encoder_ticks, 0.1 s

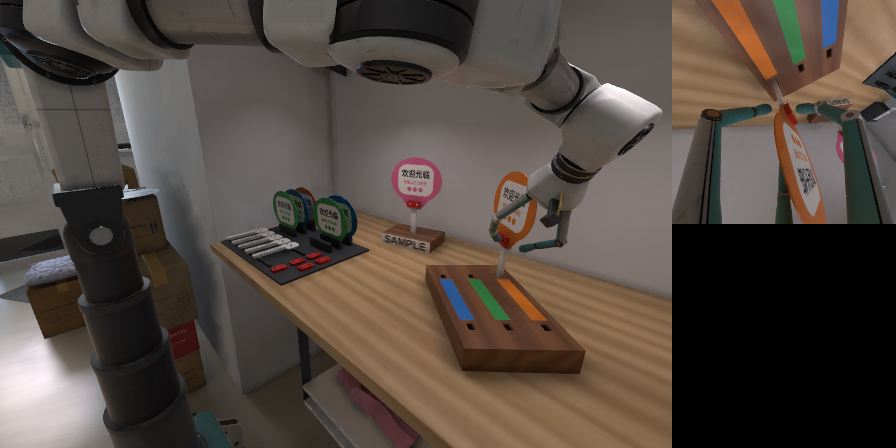R joints 74 67 -83 69 120 -56 -90, 662 -491 966, 41 47 -78, 7 84 54, 43, tips 0 -28 199, 24 14 200, -24 14 200. Torso joints 453. Base. Camera -15 -716 1209, 61 73 -31, 75 -66 -4
2894,2813,1098,2835,3412,1405,1027,43,0,-28,199,24,14,200,-24,14,200,453,0,0,2048

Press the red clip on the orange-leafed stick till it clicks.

2910,2792,1068,2827,3417,1425,1033,43,0,-28,199,24,13,200,-24,13,199,452,0,0,2048
